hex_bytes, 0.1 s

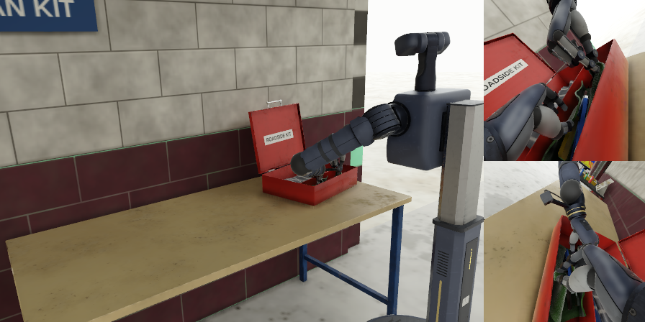R 473 583 1932, 5 99 -9, -86 -1 -51, 0, tips 15 41 125, 22 55 126, 7 45 63, -10 43 56, -22 42 51. L 364 629 1923, 5 88 48, -10 48 -87, 11, tips 15 -28 124, 15 -65 125, 6 -43 74, -10 -40 66, -21 -39 59. Base. Camera 697, -1 25 97, 100 4 0

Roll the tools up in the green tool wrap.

800800800800800800FEA8008008008008008008008008008008008008008008007FA80B81B800800800E38800800800800800800800800800800800800800800800800800800
